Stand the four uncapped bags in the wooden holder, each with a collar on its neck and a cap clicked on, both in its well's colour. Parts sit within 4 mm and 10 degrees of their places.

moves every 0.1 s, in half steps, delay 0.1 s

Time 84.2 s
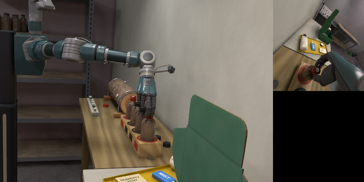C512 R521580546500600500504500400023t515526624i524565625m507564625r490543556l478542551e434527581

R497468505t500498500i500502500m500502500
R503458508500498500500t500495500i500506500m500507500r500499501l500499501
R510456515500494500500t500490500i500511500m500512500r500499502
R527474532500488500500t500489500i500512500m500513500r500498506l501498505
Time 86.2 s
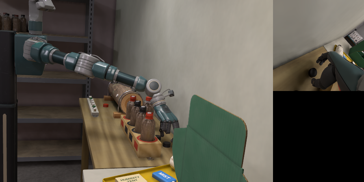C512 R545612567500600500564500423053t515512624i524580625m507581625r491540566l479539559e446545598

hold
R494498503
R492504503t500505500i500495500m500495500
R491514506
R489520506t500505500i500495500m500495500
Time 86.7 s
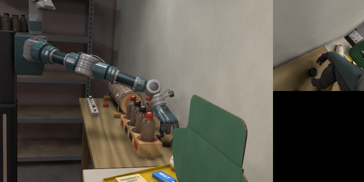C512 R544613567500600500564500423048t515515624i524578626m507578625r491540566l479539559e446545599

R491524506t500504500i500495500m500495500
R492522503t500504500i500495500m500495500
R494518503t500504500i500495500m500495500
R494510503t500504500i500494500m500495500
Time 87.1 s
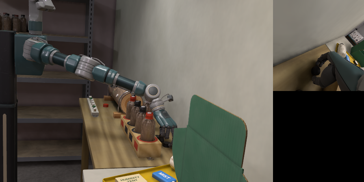C512 R544618568500600500564500423037t515520624i524572625m507572625r491540566l479539559e447548600

Rt500504500i500494500m500495500
Rt500504500i500494500m500495500
Rt500499500i500497500m500499500
Rt501507499i499497499m500497499
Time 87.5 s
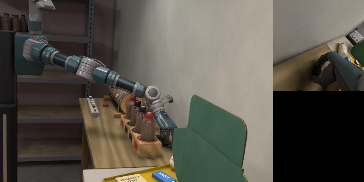C512 R544619568500600500564500423030t515522625i524566626m507567626r491540566l479539559e447550603

Rt501514497i499495498m499495498r499500497l500501498
Rt502520495i499493497m499493497l500500497
Rt501518496i499492498m500492497r500500497
Rt501515496r500500497l501500498
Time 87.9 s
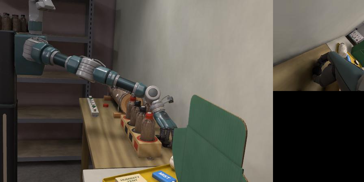C512 R544619568500600500564500423027t515524624i524566625m506567625r490540563l479539557e447550603

Rt501512498i499493499m500493498l501501498
R490494504r500500497l501501498
R490486504l500500498
R492472503498502500500i499494498m500494498r500501497l500500498
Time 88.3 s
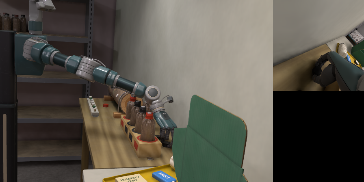C512 R544619568500600500564500423028t515523624i524565626m506567625r490540560l479540554e447550602

R490454504498506498500
R489436506496510499500r500501498l500501498
R483416505493516497500
R479404507491522495500
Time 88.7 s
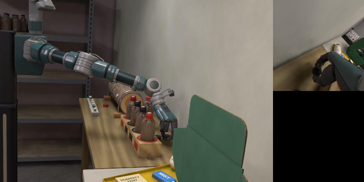C512 R544609567501600498560498420028t515523625i524565625m507567625r490541557l479540552e445543597

R471398509489526494500t502514497r499501499l500501499
R465398508487528496500t502516496i499493498m499493497
R453402510487528496500t502518496i498492498m499492497r500501499
R443410511489528496500t502518495r500502499
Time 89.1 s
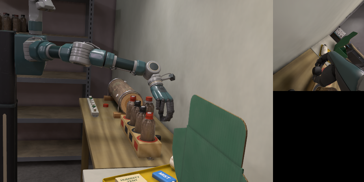C512 R538588568504599489543488411027t515523624i524565625m506566625r490542556l478541551e441531589

R431420511489528496500
R423430512489528496500
R427444512489524498500
R435460511492518499500
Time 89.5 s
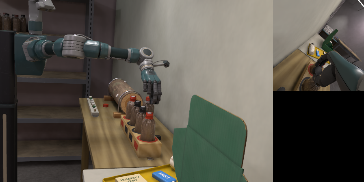C512 R524571570505598480524479405027t515524624i523565625m506567625r490543556l478541551e434523582

R449482508496512501500
R462500506498508500500
R478510504t501515497i499492498m500493498
R490512504t501512497i499494498m500494498
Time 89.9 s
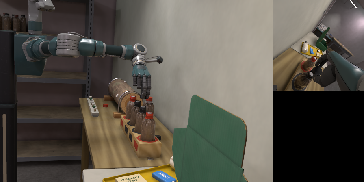C512 R515568571505597476516476404027t515524624i523565625m506567625r490543556l478542551e429522577

R496508503
R496504503
hold
hold
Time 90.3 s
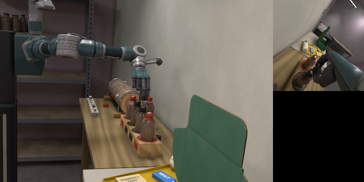C512 R514570571504597476516476404027t515523624i523565625m506567625r490543556l478542551e429523577

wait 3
R498498500
hold
hold
R498498502
hold
hold
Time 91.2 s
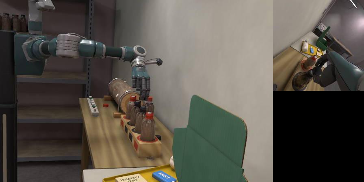C512 R515570571504597476516476404027t515523624i523565625m506567625r490543556l478542551e429523577

R498510500
R500520500
R500526500
R500520500
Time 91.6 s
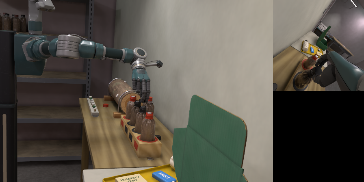C512 R515573570504597476516476404027t515523624i523565625m506567625r490543556l478542551e429524577

R498514500
R498506498
R497502496t500513498i500494499
R497500494
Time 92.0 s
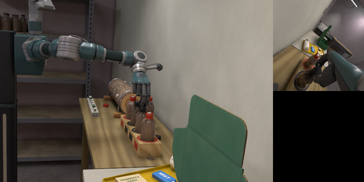C512 R515576570504597476516476404027t515523624i523565625m506567625r490543556l478542551e430525577

R497500494506500501500
R499502494514500502500
R499502494523500502500
R497504496525500504500
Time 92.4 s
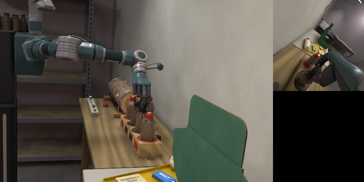C512 R516577568503598483517483403027t514523625i524565626m506567625r490543556l478542551e429525576

R496504499523500504500
R496506501519500503500
R498502502512500500500
hold
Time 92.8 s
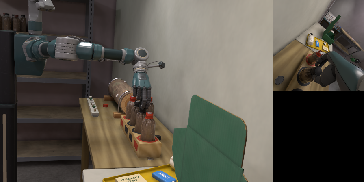C512 R516578568500600499517499401027t514523625i524565626m506567625r490543556l478542551e428526575

R496498503
hold
hold
R496506501t503516496i498493498m500492497
R496514501t503523493i498489497m500489496r500500501
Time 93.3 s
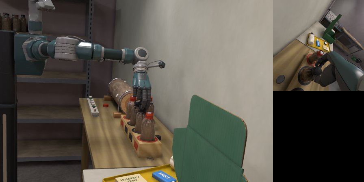C512 R516579569500600499517499401027t514523625i524565626m506567625r490543556l478542551e428526575

R496518503t503525492m500488495
R496518503t503527492i498486496m500486495
R498522500t503530490i498484495m499484494r500500499
R498524500t503532488i497484494m499483493
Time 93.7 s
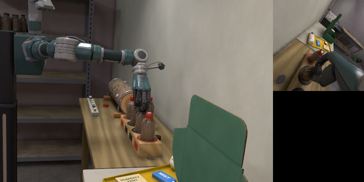C512 R516580569501600499517499401025t515525624i524564625m507566625r490543557l478542551e428526575

Rt504534487i497483494
hold
hold
R496526501
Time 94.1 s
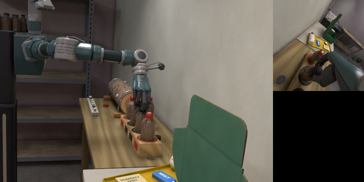C512 R516581569501600499517499401025t515525624i524563625m506566624r490543556l478541551e428527575

R494532501
R494532501
R494530501
Re502498502
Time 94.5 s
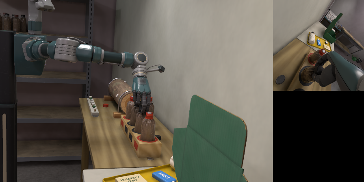C512 R516584568501600499517499401021t517526624i523560624m506564623r490543556l478541551e428527575

hold
hold
hold
R496506501
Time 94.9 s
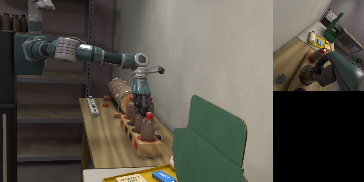C512 R516585569501600499517499401018t518528623i523559624m506564623r490543556l478541551e428527576

Rt500530488i498489495
Rt499519494i499493497m500491497
R496500503t500503500i500499500m500498500
R496498503t500499500i500501500m500501500
R496496501t500499500i500502500m500502500
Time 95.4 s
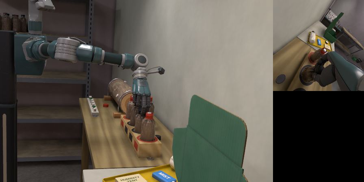C512 R516585569500600499517499401019t518527624i523559624m506564623r490543556l478541551e428527576

R494490503t500499499i500502500m500502500
R494478503t500498499i500503500m500503500
R496462503t499493500i500511501m500509501r500498502l500499501
R498446502t498487501i500517501m500517502r500499504l500499503
